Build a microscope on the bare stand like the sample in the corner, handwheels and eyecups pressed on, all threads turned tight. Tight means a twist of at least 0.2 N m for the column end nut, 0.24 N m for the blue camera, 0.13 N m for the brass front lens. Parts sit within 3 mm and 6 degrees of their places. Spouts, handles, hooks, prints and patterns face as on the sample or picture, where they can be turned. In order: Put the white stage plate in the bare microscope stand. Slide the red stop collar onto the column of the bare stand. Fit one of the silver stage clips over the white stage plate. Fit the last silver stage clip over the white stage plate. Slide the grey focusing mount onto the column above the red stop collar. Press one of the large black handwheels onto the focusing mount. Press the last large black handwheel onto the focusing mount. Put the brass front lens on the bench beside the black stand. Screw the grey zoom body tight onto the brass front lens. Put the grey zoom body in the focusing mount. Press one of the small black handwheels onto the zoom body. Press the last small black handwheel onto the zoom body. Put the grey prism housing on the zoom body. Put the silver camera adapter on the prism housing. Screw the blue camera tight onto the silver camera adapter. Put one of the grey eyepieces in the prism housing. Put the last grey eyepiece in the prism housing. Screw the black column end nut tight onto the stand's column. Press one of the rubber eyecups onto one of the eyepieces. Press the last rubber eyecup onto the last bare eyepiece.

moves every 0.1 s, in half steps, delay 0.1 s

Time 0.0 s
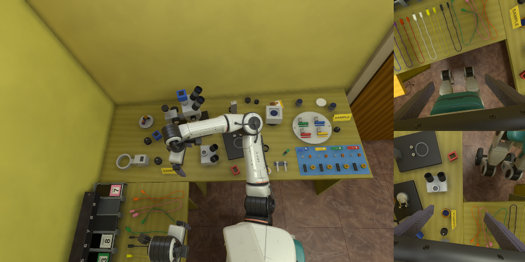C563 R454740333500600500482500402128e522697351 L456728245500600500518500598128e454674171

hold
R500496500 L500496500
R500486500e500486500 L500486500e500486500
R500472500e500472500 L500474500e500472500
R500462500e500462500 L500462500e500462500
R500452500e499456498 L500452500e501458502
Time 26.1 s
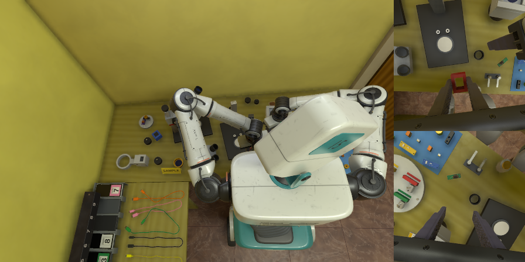C563 R561783381500600500409500459068e630691363 L528769355504600504596495527035e458664358

L469452573495444496500
L472456576494444499500
L472454576496442501500
L473452575496442501500
L473448575497444500500
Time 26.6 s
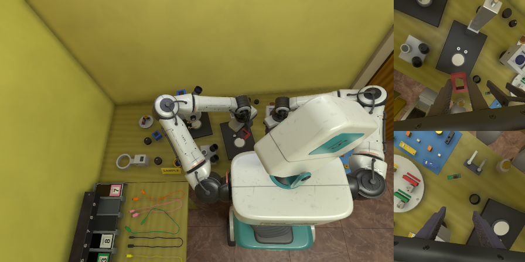C563 R561783381500600500409500459068e630691363 L519756375505600501568496573035e449661352

L475446574498444501500e503480490
L481446574497444502500e518478497
L485448574498444504500
L486452575498444504500
L488456574499446506500
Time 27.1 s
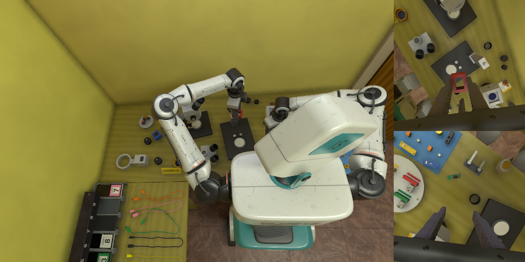C563 R561783381500600500409500459068e630691363 L514741395503600500520500598035e453657352

L490470570499454506500
L491486562501462504500
L494510539501474502500
L497528520503488500500
L498522507
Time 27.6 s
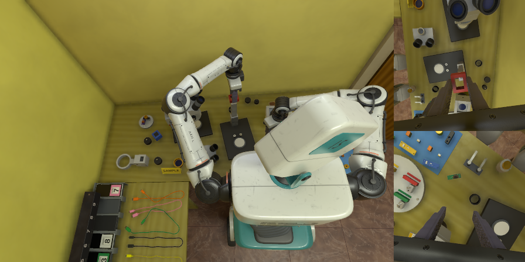C563 R561783381500600500409500459068e630691363 L511738410500600499484501599035e461659357

L498508501500500500500
hold
L500498500500500500500
hold
L503504500
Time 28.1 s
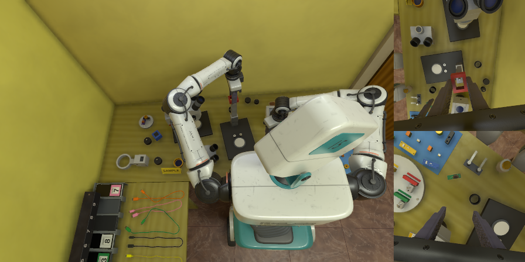C563 R561783381500600500409500459068e630691363 L511740411500600500484500599035e460659357

L503510500
L500516500e504500502
L500516500
L500514500
L500512500
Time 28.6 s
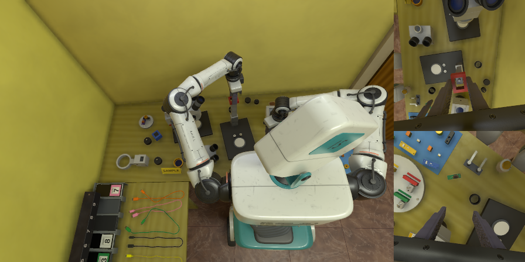C563 R561783381500600500409500459068e630691363 L511743411500600500484500599035e461660358

L500512500
L500512500
L499510498
L500508500
L500506500
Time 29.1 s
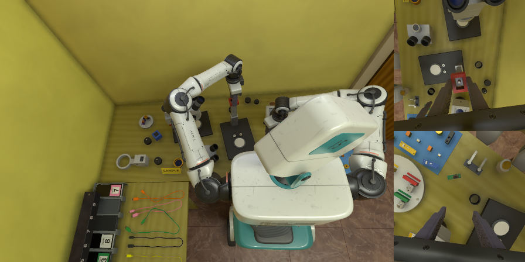C563 R561783381500600500409500459068e630691363 L511746411500600500484500599035e461661358

hold
hold
hold
L500514500
L500534500
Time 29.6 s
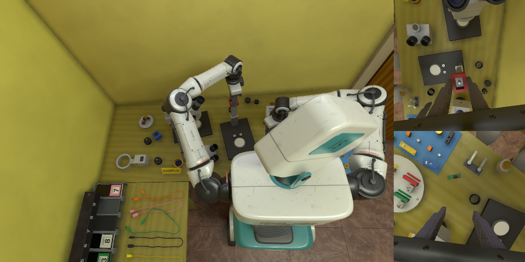C563 R561783381500600500409500459068e630691363 L511748411500600500484500599035e461662358

L500550500
L500556500
L500558500e496536515
L500560500e494540515
L500560500
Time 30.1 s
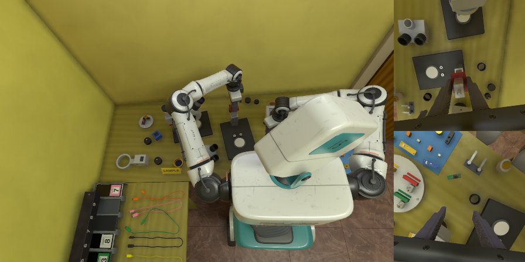C563 R561783381500600500409500459068e630691363 L511763411499600499484500599035e460670362

L500556500
L500548500
L500542500
L500532500
L499522498
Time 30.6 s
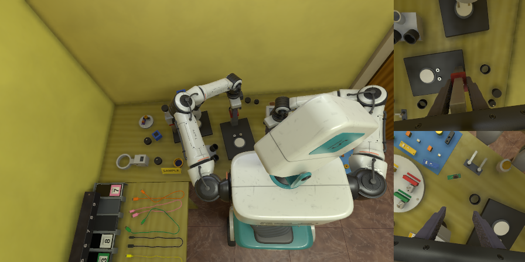C563 R561783381500600500409500459068e630691363 L511776411500600499484500599035e461677365

L500510500
hold
L500502500
hold
L500502500500500500513
hold
L500500500
hold
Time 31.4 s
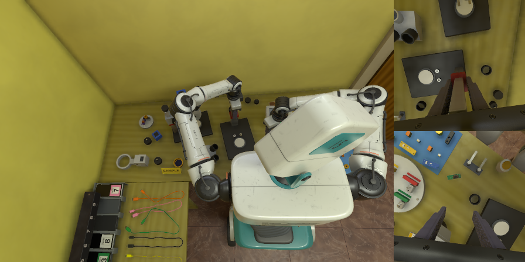C563 R561783381500600500409500459068e630691363 L511777411499600500484500599042e461678365

hold
hold
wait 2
R524492492 L501470502
R551484482 L501436502
R577476473 L502408499
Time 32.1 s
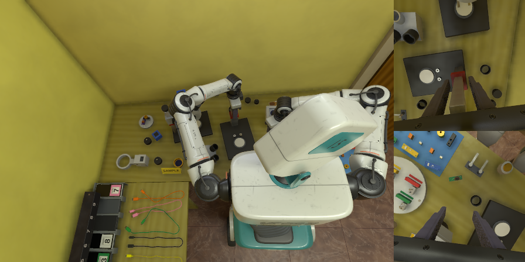C563 R566781379500600500409500459068e635690361 L511770411500600500484500599048e460674364

R593470468 L500394497e493446478
R604466465 L500382500
R607466463 L506386495500502500500
R607466463 L538426474500516500500
R605466464 L570474453500530500480
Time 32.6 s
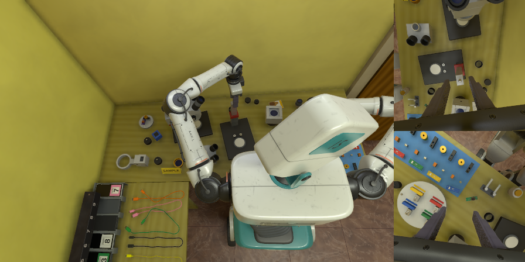C563 R594772370500600501409500459068e662686341 L515743408500600500488500599048e460662358

R595470467e568500407 L583520438500540500500
R581476472e551502417 L583546431500542500500
R562482479e535504434 L578560424499542498500
R544486485 L576564421499542498500e544514515
R524492492 L573564421499542498500e552514516
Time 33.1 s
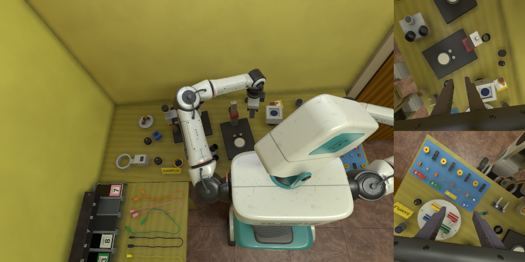C563 R614766363500600501409500459068e675687320 L537754389500600500527500596028e471663362

L572564419499542498500
L572564419499544498500
L570562420500544500500
L570560420500542500500
L569562419500542500500
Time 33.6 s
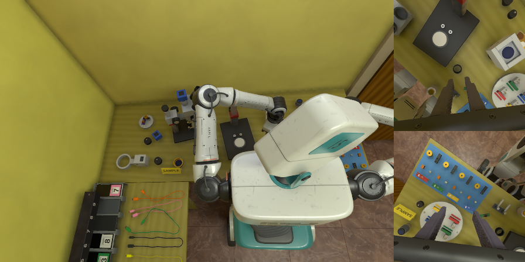C563 R615765362500600500409500459068e675687319 L556772367500600500564500577028e489670365

L567564420500542500500
L564566425499540498500e584538492
L555564437499534498500e574542489
L540560453502526499500e546562498
L522554473502514499500e519570506
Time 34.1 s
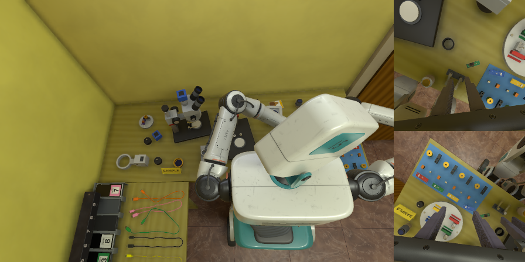C563 R615766362500600500409501459068e675687319 L572789348500600500586500551028e510683364

L510544490e499562508
L503526498
L500508500499500498500
hold
hold
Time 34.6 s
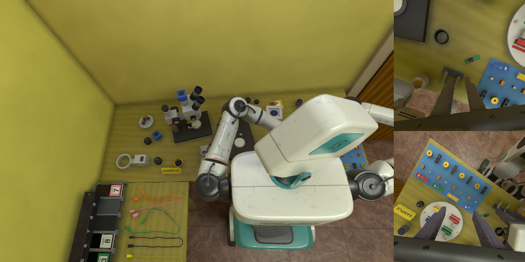C563 R615765362500600500409500459068e675687319 L573795347501600500587500549028e510692365

L499516498501502502500e497522502
Re500496500 L499532498e497546502
L500536500e494550502
L498534501e493550500
L500528500e494536499
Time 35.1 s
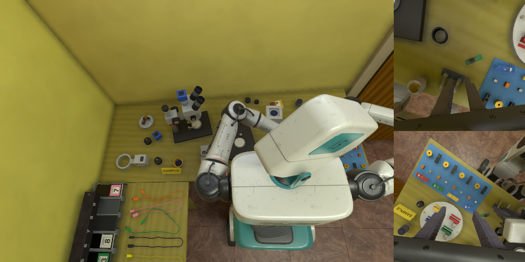C563 R615765362500600500409500459068e675687319 L573803346500600500588500548028e509702366

L500520500
L500510500
hold
L500500500
L500500500500500500472
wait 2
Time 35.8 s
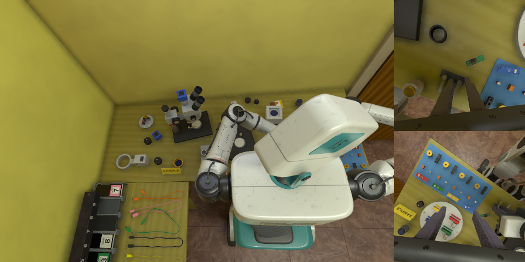C563 R615766362500600500409500459068e675687319 L573805346500600500588500548028e509704365

hold
hold
hold
L500498500
L500492500
L500484500
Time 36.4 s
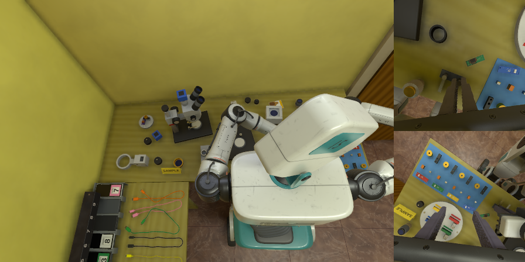C563 R615766362500600500409500459068e675687319 L573805346500600500588500548010e509704366

L500476500
L500468500
L500464500
L500474500
L500488500
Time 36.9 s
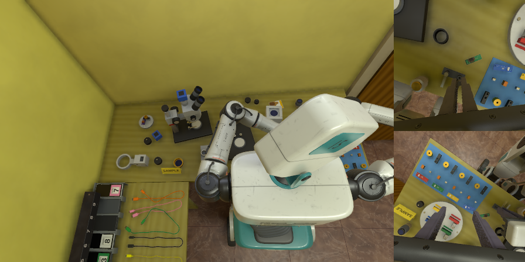C563 R615765362500600500409500459068e675687319 L573797346500600501588500548010e507699366

hold
hold
L485484514500498500500
L467468529503494500500
L447456547504492499500
